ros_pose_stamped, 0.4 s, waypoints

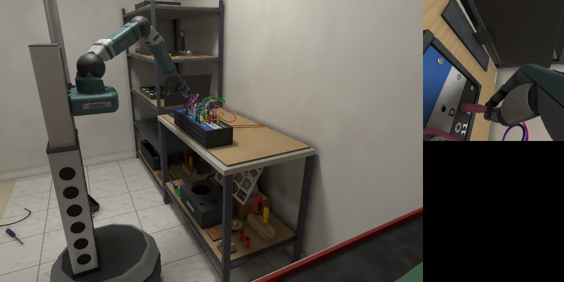R 657 336 942, 55 -18 -81, 40 91 7, 0, tips 10 41 124, 16 56 127, 6 44 70. Base. Camera 2 -1338 1339, 40 85 -35, 91 -42 0
pose: {position: {x: 0.6570, y: 0.3361, z: 0.9417}, orientation: {x: 0.207, y: 0.929, z: -0.031, w: 0.304}}
gripper: {position: 0.0000}
thumb: {thumb_x: 0.0105, thumb_y: 0.0414, thumb_z: 0.1243}
index: {index_x: 0.0163, index_y: 0.0558, index_z: 0.1266}
middle: {middle_x: 0.0063, middle_y: 0.0435, middle_z: 0.0699}
base: {forward: 0.0000, left: 0.0000, turn_left: 0.000}

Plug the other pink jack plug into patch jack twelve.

pose: {position: {x: 0.6557, y: 0.3356, z: 0.9388}, orientation: {x: 0.201, y: 0.932, z: -0.037, w: 0.299}}
gripper: {position: 0.0006}
thumb: {thumb_x: 0.0162, thumb_y: 0.0503, thumb_z: 0.1204}
index: {index_x: 0.0185, index_y: 0.0426, index_z: 0.1218}
middle: {middle_x: 0.0063, middle_y: 0.0435, middle_z: 0.0700}
base: {forward: 0.0002, left: 0.0000, turn_left: 0.000}
